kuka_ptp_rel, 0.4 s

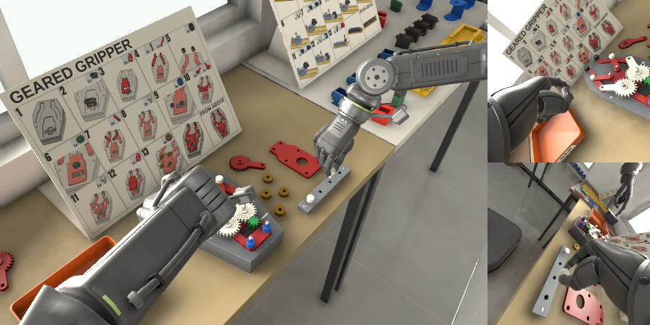R joints 91 81 -105 113 117 -54 -61, 406 -285 51, 0 1 -100, 20 98 1, 4, tips 13 28 104, 13 50 105, 5 38 53, -8 36 47, -18 36 43. L joints 116 33 -118 116 65 -55 78, 509 56 136, 0 0 -100, -96 28 0, 0, tips 27 -65 79, 24 -92 102, 4 -33 53, -8 -32 49, -19 -32 46. Torso joints 606. Base. Camera 200 315 701, 40 -57 -72, -81 -59 1

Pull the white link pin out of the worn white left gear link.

R: PTP_REL {A1 -0.23, A2 0.07, A3 0.11, A4 0.04, A5 -0.04, A6 0.09, A7 -0.09}
R: GRIP(0.0)
R: SET_thumb({thumb_x -0.9, thumb_y -7.2, thumb_z 2.1})
R: SET_index({index_x -0.9, index_y 7.5, index_z 2.8})
R: SET_middle({middle_x 0.0, middle_y 0.0, middle_z 1.1})
R: SET_ring({ring_x 0.1, ring_y -0.9, ring_z 1.0})
R: SET_little({little_x -0.3, little_y -1.0, little_z 1.0})
L: PTP_REL {A1 0.03, A2 -0.02, A3 0.02, A4 0.06, A5 -0.01, A6 -0.06, A7 0.06}
